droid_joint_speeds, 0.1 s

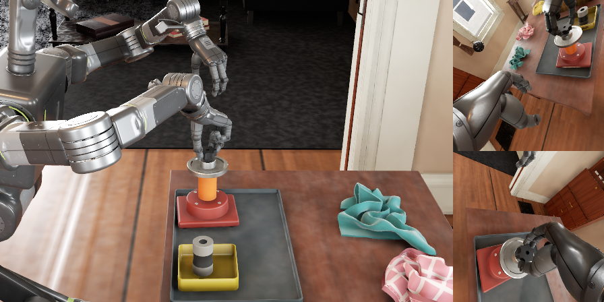R joints 122 38 -100 105 -81 53 -165, 499 -45 190, 1 0 -100, 59 81 0, 35, tips 16 20 125, 24 70 126, 6 71 126, -10 40 66, -21 39 60. L joints 91 60 -49 110 91 -87 10, 478 234 240, 0 0 -100, -77 64 0, 56, tips 15 -11 125, 23 -82 126, 6 -82 125, -10 -40 66, -22 -39 59. Torso joints 189. Base. Camera 591 -1507 945, -3 89 -46, 100 4 2

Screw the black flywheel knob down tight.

[-0.02, 0.00, 0.01, -0.04, 0.05, 0.02, -0.08, 0.77, 0.005, 0.069, -0.024, -0.002, -0.028, -0.008, 0.000, -0.026, -0.003, 0.000, 0.000, -0.020, 0.002, 0.001, -0.020, 0.00, 0.00, 0.00, -0.01, 0.00, 0.00, 0.00, 0.41, 0.000, 0.000, 0.000, 0.000, 0.000, 0.000, 0.000, 0.000, 0.000, 0.000, 0.000, 0.000, 0.000, 0.000, 0.000, 0.000, 0.000, 0.000, 0.00]
